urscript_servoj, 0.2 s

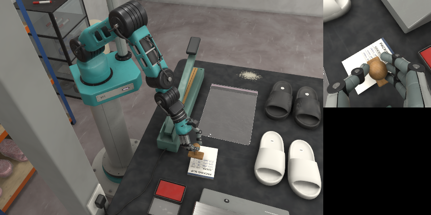R joints -22 49 107 2 -16 92, 594 225 114, 60 21 -77, 34 -94 1, 23, tips 0 -18 121, 19 12 121, 0 19 124, -19 17 123. Camera 1120 -118 989, -64 26 -72, 44 90 -7
servoj([-0.3893, 0.8587, 1.8757, 0.0335, -0.2876, 1.6102])
rq_move(200)
set_thumb([0.000, -0.018, 0.121])
set_index([0.019, 0.012, 0.121])
set_middle([0.000, 0.019, 0.124])
set_ring([-0.019, 0.017, 0.123])

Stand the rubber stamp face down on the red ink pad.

servoj([-0.2500, 0.8616, 1.8544, -0.0622, -0.2674, 1.4750])
rq_move(235)
set_thumb([0.000, -0.010, 0.119])
set_index([0.019, 0.012, 0.122])
set_middle([0.000, 0.010, 0.120])
set_ring([-0.019, 0.011, 0.122])
